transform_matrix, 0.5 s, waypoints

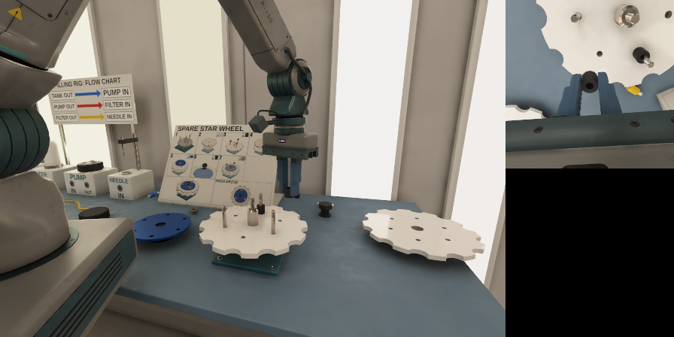R 239 -432 1006, 0 -1 -100, 73 68 0, 19. Base. Camera -269 -328 1172, 97 -5 -23, -6 -100 -2
matrix: -0.679 0.734 0.003 0.239 0.734 0.679 -0.008 -0.432 -0.008 -0.003 -1.000 1.006; gripper: 0.019
base: 0.000 0.000 0.000

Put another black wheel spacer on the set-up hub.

matrix: -0.654 0.757 0.004 0.183 0.757 0.654 -0.006 -0.387 -0.007 -0.001 -1.000 1.020; gripper: 0.000
